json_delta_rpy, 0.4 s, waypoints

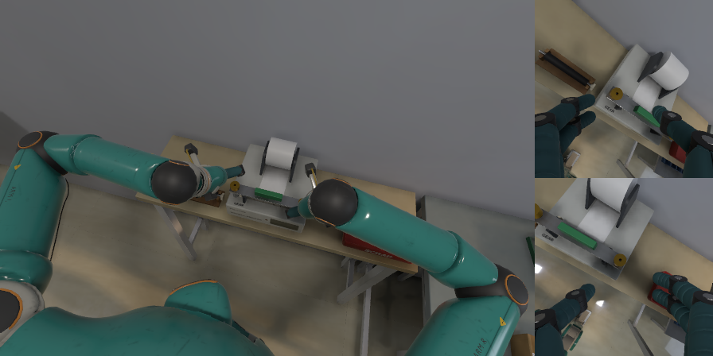R 440 -130 1000, 44 6 -89, 52 -83 20, 70, tips 0 -44 146, 12 43 146, -12 43 146. L 444 95 1003, 59 -7 -80, 45 -80 40, 69, tips 0 44 146, 12 -43 147, -12 -43 147. Base. Camera 107 -89 1586, 54 12 -84, 27 -96 4

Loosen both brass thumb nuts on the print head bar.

{"right": {"position": {"x": 17.8, "y": 8.9, "z": -16.4}, "rotation": {"roll": -1.3, "pitch": 9.1, "yaw": -12.5}, "grip": 0.43, "thumb": {"thumb_x": 0.0, "thumb_y": 11.0, "thumb_z": 0.0}, "index": {"index_x": 0.0, "index_y": -11.0, "index_z": 0.0}, "middle": {"middle_x": 0.0, "middle_y": -11.0, "middle_z": 0.0}}, "left": {"position": {"x": 16.0, "y": -2.1, "z": -18.7}, "rotation": {"roll": 1.0, "pitch": 12.1, "yaw": 3.2}, "grip": 0.43, "thumb": {"thumb_x": 0.0, "thumb_y": -11.0, "thumb_z": 0.0}, "index": {"index_x": 0.0, "index_y": 11.0, "index_z": 0.0}, "middle": {"middle_x": 0.0, "middle_y": 11.0, "middle_z": 0.0}}}
